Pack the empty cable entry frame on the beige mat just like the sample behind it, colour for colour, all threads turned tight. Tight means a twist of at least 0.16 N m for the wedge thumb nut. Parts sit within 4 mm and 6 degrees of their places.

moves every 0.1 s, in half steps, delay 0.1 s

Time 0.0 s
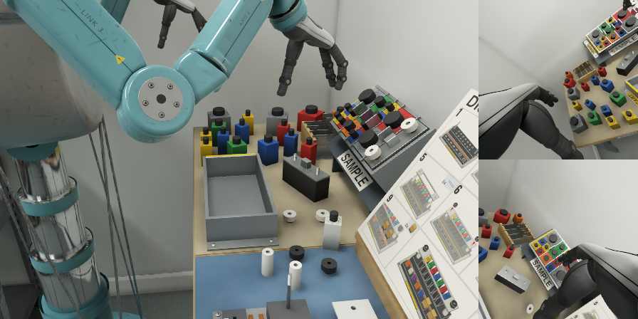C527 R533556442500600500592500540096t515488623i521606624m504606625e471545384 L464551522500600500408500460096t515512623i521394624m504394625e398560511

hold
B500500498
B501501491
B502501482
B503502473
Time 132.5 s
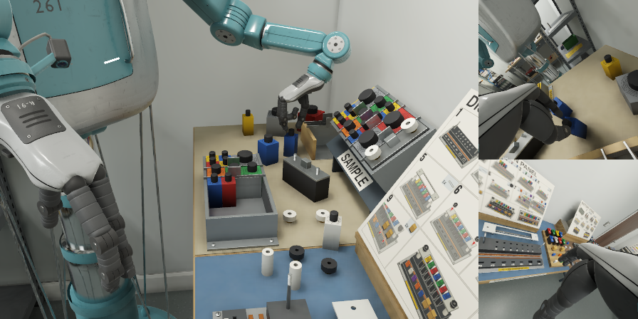C527 R464556327500600500577500436096t515488623i521606624m504606625e384545356 L534603503500600501594500534012t515472624i515434626m507457574e495540531

L500506500
hold
hold
Lt500496500i500505500
Lt500494500i501507500
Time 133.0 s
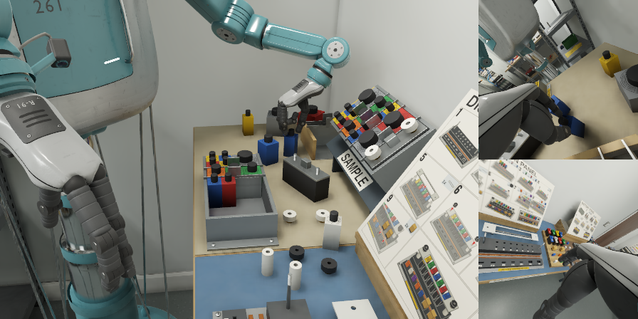C527 R464556327500600500577500436096t515488623i521606624m504606625e384545356 L534605503500600501594500534012t515473624i515434626m507457574e495540531

Li501507500
Lt500495500i501507500
Lt501500500i500503499
Lt500495498i501508497m499500499
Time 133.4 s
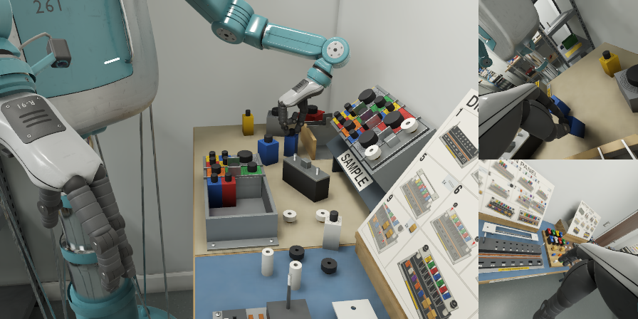C527 R464556327500600500577500436096t515488623i521606624m504606625e384545356 L534605503500600501594500534004t515468625i516441627m507457574e495540531

Lt501488496i502513495m500500497
Lt502483494i503516494
L500494500m500500497
L499472498m500500497e503482520
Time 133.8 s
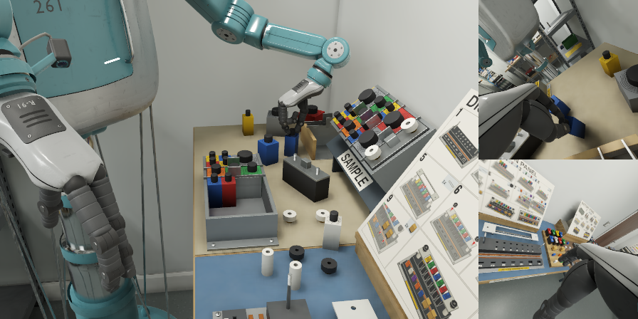C527 R464556327500600500577500436096t515488623i521606624m504606625e384545356 L534605503500600501594500534002t515467624i516443625m507457572e495540531

L499444496t501485495m500500497e510464537
L494422485m500500497e514448546
L484412470498498501500e516440547
L474420448498490501500m500500497e516440541
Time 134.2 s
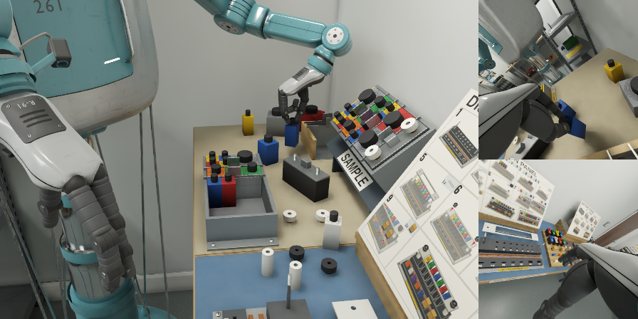C527 R464556327500600500577500436096t515488623i521606624m504606625e384545356 L533592501501600501594499534002t515467624i516443626m507456568e498530540

L463438433498480501500e510458526
L456460418498474501500e501490508
L453478411499474503500t502485495m500500497e495516491
L451492405499474503500
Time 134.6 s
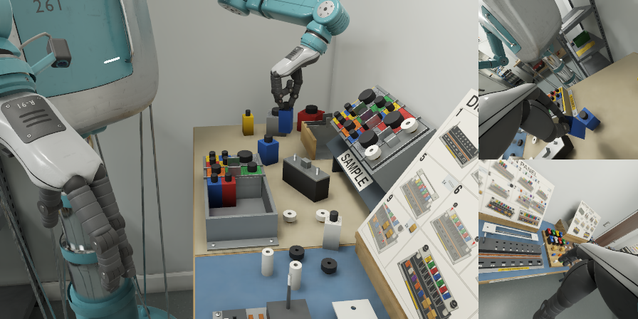C527 R464556327500600500577500436096t515488623i521606624m504606625e384545356 L525581487501600501588499547002t515467624i517443626m507456566e499527543

L453498405498476501500
L453500407497476499500m500499499
L451500407500476500500
L451498407500476500500
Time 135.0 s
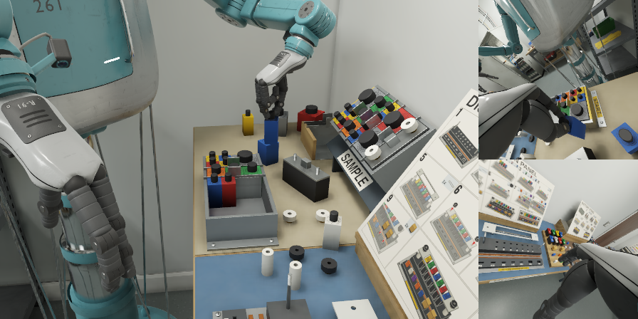C527 R464556327500600500577500436096t515488623i521606624m504606625e384545356 L516580469501600501580499560002t515467624i517443626m507456563e498532538

L451500407498476501500
L451500407498476501500
L456504414498478501500
L471522442498486501500
